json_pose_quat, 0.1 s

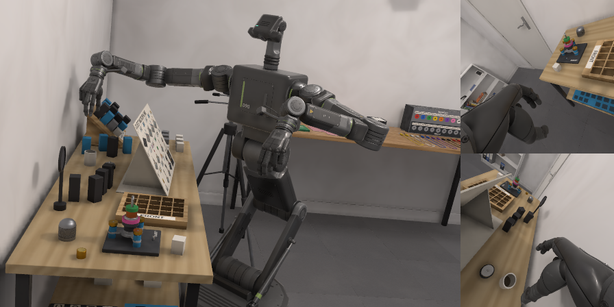R 494 -500 236, 0 0 -100, 86 52 0, 92, tips 15 -7 125, 24 101 126, 7 101 125, -10 40 66, -21 39 60. L 451 325 223, 0 0 -100, -98 -18 0, 45, tips 15 -17 124, 24 -76 125, 6 -77 125, -10 -40 66, -21 -39 59. Base. Camera 1768 1084 690, -79 -55 -27, -60 79 14
{"right": {"position": [0.494, -0.500, 0.236], "rotation": [0.001, -0.491, -0.871, 0.000], "gripper": 0.092, "thumb": [0.015, -0.007, 0.125], "index": [0.024, 0.101, 0.126], "middle": [0.007, 0.101, 0.125], "ring": [-0.010, 0.040, 0.066], "little": [-0.021, 0.039, 0.060]}, "left": {"position": [0.451, 0.325, 0.223], "rotation": [0.000, -0.768, 0.641, -0.001], "gripper": 0.045, "thumb": [0.015, -0.017, 0.124], "index": [0.024, -0.076, 0.125], "middle": [0.006, -0.077, 0.125], "ring": [-0.010, -0.040, 0.066], "little": [-0.021, -0.039, 0.059]}, "base": [0.000, 0.000, 0.000]}

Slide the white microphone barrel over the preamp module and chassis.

{"right": {"position": [0.492, -0.507, 0.178], "rotation": [-0.001, -0.510, -0.860, -0.001], "thumb": [0.015, -0.006, 0.125]}, "left": {"rotation": [-0.001, -0.768, 0.641, -0.001]}}
